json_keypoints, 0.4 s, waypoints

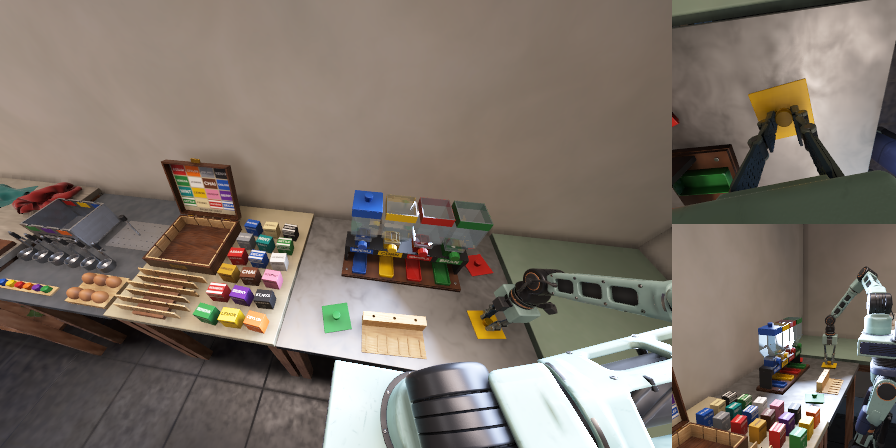R 351 -332 38, 0 0 -100, -99 -15 0, 26. Base. Camera -2 147 831, 67 10 -74, 15 -99 0
{"arm": {"points": [350.3, -332.3, 157.7, 373.5, -328.6, 37.7, 327.8, -335.6, 37.6]}, "base": [0.0, 0.0, 0.000]}

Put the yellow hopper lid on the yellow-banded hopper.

{"arm": {"points": [380.0, -277.3, 289.7, 392.8, -277.7, 168.6, 352.8, -282.8, 171.2]}}
